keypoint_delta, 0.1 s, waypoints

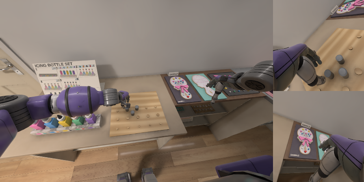R 394 368 312, 0 100 0, 34 0 94, 96, tips 15 -12 123, 21 106 124, 4 106 125, -13 107 122. L -75 513 339, 0 100 -1, -26 -1 -97, 37, tips 15 -21 124, 24 -72 125, 6 -73 125, -10 -40 66. Base. Camera 1429, 0 75 66, 100 0 0

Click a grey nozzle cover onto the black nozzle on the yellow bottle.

R500499499499501502499500502t500500500 L506519500500500506499499498t500501500i500500500m500500500r500500500 B500499500
